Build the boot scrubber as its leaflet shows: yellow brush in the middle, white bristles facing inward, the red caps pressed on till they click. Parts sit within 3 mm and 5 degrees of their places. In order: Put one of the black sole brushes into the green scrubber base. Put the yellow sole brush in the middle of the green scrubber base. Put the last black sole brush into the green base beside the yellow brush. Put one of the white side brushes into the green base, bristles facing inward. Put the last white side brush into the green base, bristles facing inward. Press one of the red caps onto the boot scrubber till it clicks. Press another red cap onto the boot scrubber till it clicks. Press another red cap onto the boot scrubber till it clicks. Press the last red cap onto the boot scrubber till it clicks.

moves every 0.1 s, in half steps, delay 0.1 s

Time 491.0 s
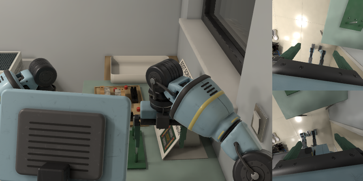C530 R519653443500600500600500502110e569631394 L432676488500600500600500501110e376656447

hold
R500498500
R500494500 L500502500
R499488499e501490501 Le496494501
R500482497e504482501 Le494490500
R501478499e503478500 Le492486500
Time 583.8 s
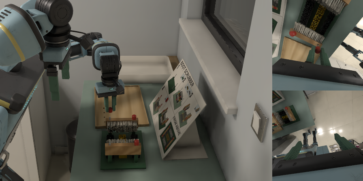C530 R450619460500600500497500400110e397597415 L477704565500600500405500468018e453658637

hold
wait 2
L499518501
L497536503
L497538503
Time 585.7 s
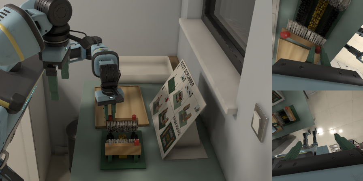C530 R450618460500600500497500400110e397597415 L477715566501600500405501468019e452664639

L500512500
L500506500
L500500500
L500496500
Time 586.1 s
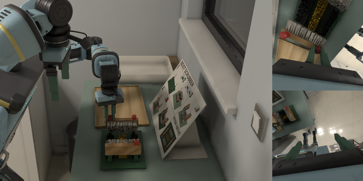C530 R450619460500600500497500400110e397597415 L477715566500600500405500468018e452664639

hold
hold
L500500500
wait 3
L500500500500500500515
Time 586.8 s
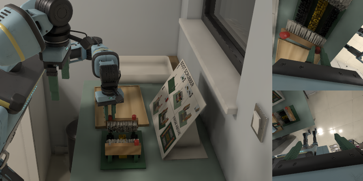C530 R450619460500600500497500400110e397597415 L477715566500600500405500468018e452664639

L500500500500500500514
hold
hold
L500492500
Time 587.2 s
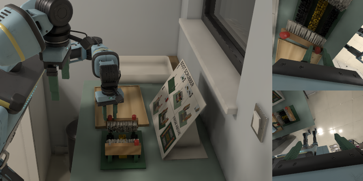C530 R450619460500600500497500400110e397597415 L477715566500600500405500468032e452664639

L500472500
L499458513500500500505
L493458544
L489470576
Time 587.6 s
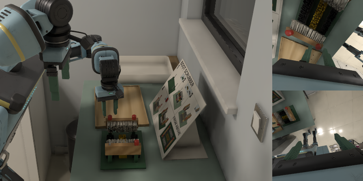C530 R450619460500600500497500400110e397597415 L476708570500600500405500468037e449661642

L484486596
L484498605
L484502605e414502570
L484504605e411500561
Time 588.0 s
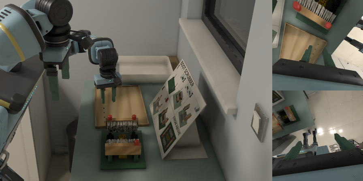C530 R450619460500600500497500400110e397597415 L473706591500600500405500468037e433661657

L482506606e408502553
L484510605
L485514606
L485518606
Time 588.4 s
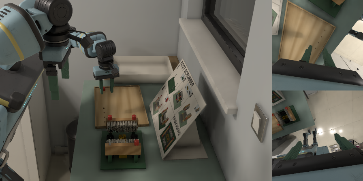C530 R450619460500600500497500400110e397596415 L469708614500600500405500468037e414662667

L484518605
L485522603
L485524603
L484528602e438504509
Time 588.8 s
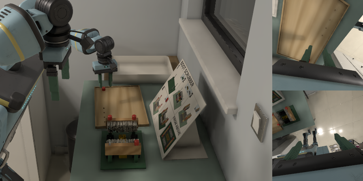C530 R450619460500600500497500400110e397596415 L466713637500600500405500468037e397662671

L484530602e446506506
L485530600e456504504
L486528596e463498503
L488526586e473498502
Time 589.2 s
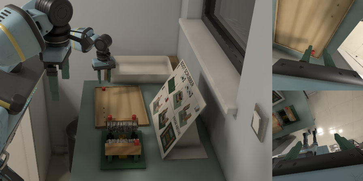C530 R450619460500600500497500400110e397597415 L463718656500600500405500468037e389663672

L490520567e479500502
L493514544e489502500
L496506521
hold
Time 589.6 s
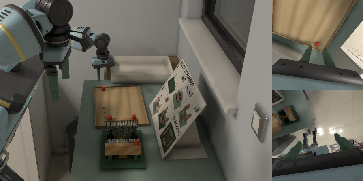C530 R450619460500600500497500400110e397597415 L461722669500600500405500468037e384663672

L500500500
hold
hold
L500520500
L500540500
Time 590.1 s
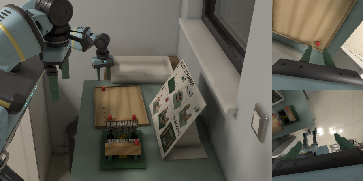C530 R450619460500600500497500400110e397597415 L461724669500600500405500468037e384663672

L500554500
L500554500
L500546500
L500532500
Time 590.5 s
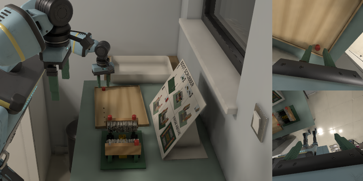C530 R450619460500600500497500400110e397597415 L461735669500600500405500468037e386663672

L500518500
hold
hold
L500500500500500500471
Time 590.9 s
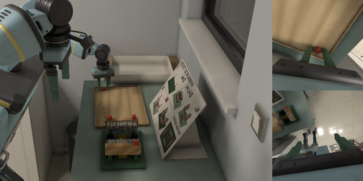C530 R450619460500600500497500400110e397597415 L461737669500600500405500468037e386663672

hold
hold
hold
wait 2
L500480500
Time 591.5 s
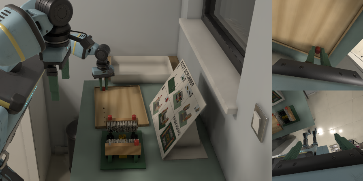C530 R450619460500600500497500400110e397597415 L461737669500600500405500468018e386663672

L501456499
L500428497
L500410492
L501402479
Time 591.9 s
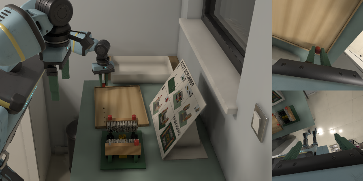C530 R450619460500600500497500400110e397597415 L461729669500600500405500468018e385663672

L504404459
L510418436
L512438416
L512464402
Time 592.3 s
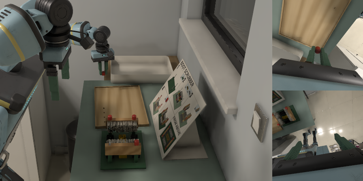C530 R450619460500600500497500400110e397597415 L462707658501600500405501468018e388662672

L514482395
L514490392
L514494392
Re499500499 L515496391e572496487
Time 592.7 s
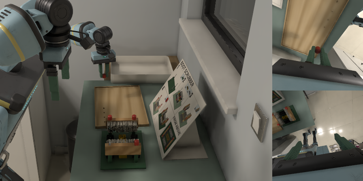C530 R450619460500600500497500400110e397597415 L465703635500600501405500468018e400662671

L515498391
L515496391
L514500392
L514498392
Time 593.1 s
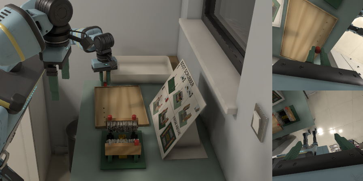C530 R450619460500600500497500400110e397597415 L468702612500600500405500468018e418661665

L514498392e590488451
L515498391
L515498391
L514500392
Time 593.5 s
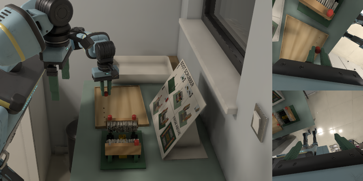C530 R450619460500600500497500400110e397597415 L471702589500600500405500468018e438660653

L514500392
L515500394e573490418
L515500391
L515500391
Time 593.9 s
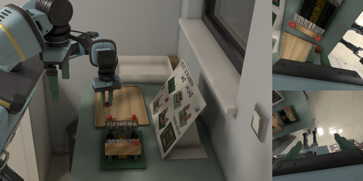C530 R450618460500600500497500400110e397597415 L474702568500600500405500467018e450659640

L514504392
L514502392
L514502392e539490398
L514502395
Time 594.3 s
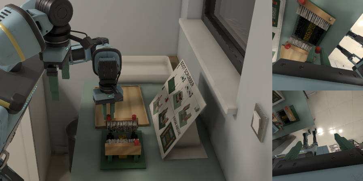C530 R450619460500600500497500400110e397597415 L477702545500600500405500468018e463658619

L512502402
L510506422
L507512450
L504510476
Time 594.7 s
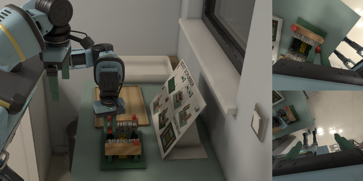C530 R450619460500600500497500400110e397597415 L479703523500600500405500468018e468658597

hold
L500502500
hold
hold
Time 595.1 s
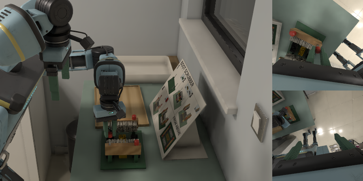C530 R450619460500600500497500400110e397597415 L480704521500600500405500468018e468658597

hold
hold
L500516503
L499532504
L497538506
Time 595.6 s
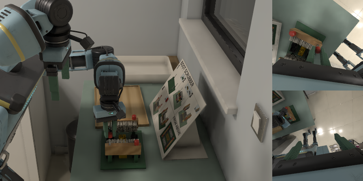C530 R450619460500600500497500400110e397597415 L480707521500600500405500468018e468660597

L500532503
L499524501
L500516500
L500508500e500498500
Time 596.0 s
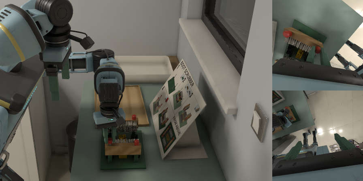C530 R450619460500600500497500400110e397597415 L479713522500600500405500468018e468663598

L500504500e500494500
hold
hold
L500506500
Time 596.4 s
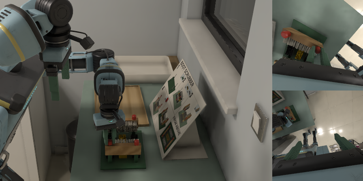C530 R450619460500600500497500400110e397597415 L479714522500600500405500468018e468662598

L500512500
L500516500
L500516500
L500516500
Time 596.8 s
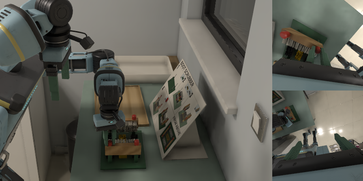C530 R450618460500600500497500400110e397597415 L479715522500600500405500468018e468663598

hold
L500512500
L500506500
L500502500
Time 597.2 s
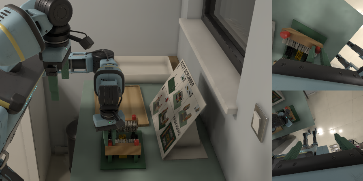C530 R450619460500600500497500400110e397597415 L479715522500600500405500468018e468663598

L500498500
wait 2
L500498500500500500515
L500498500500500500514
hold
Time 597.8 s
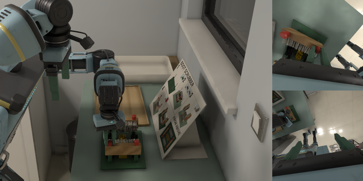C530 R450619460500600500497500400110e397597415 L479715522500600500405500467027e468663598

hold
L500490500
L499474501
L496450504
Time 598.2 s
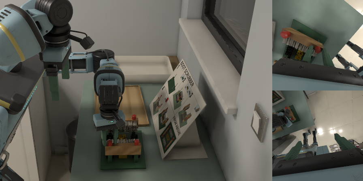C530 R450619460500600500497500400110e397597415 L479713522500600500405500467032e468662598

L489430509
L473422519501500501528
L451430533e492458528
L437450544e489470545
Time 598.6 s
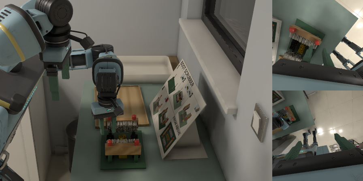C530 R450619460500600500497500400110e397597415 L477700524500600500405500468037e468656600

L431474550e488482550
L438492546
L452498534
L469500520
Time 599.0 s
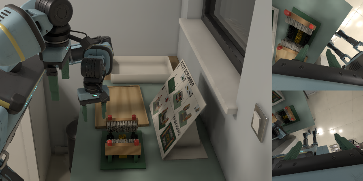C530 R450619460500600500497500400110e397597415 L462693535500600500405500468060e465651611

hold
L496500501
hold
hold
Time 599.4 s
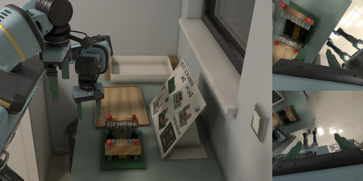C530 R450619460500600500497500400110e397597415 L459693536500600500405500467060e464651612

hold
hold
hold
hold
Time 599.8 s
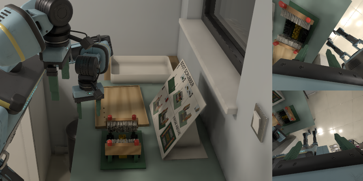C530 R450619460500600500497500400110e397597415 L459693536500600500405500467060e464651612

hold
hold
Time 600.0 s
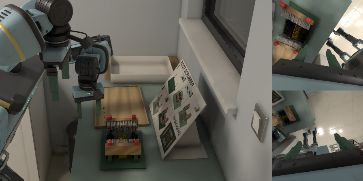C530 R450619460500600500497500400110e397597415 L459693536500600500405500467060e464651612

hold
hold
hold
hold
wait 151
done
